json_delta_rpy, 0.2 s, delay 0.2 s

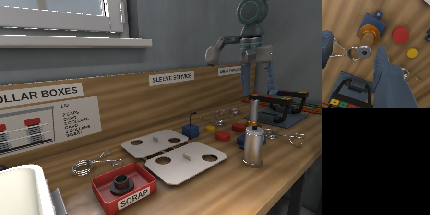R 472 -135 975, -1 -9 -100, 99 -10 0, 65. Camera 360 553 1099, 55 -80 -25, -83 -56 -4

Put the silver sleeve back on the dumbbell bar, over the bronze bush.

{"arm": {"position": {"x": -5.5, "y": 39.6, "z": -6.2}, "rotation": {"roll": 1.9, "pitch": -0.2, "yaw": -4.3}}}
